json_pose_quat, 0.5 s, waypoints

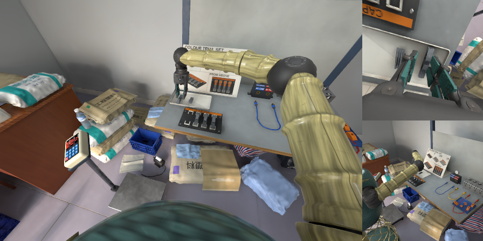R 843 186 58, -1 1 -100, 5 100 1, 32. Head 13 45. Camera 130 19 546, 69 16 -70, 23 -97 0
{"arm": {"position": [0.843, 0.186, 0.058], "rotation": [0.003, -0.026, -1.000, -0.004], "gripper": 0.032}, "head": [0.232, 0.778]}

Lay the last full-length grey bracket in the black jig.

{"arm": {"position": [0.859, 0.201, 0.051], "rotation": [-0.004, -0.026, -1.000, -0.005]}}
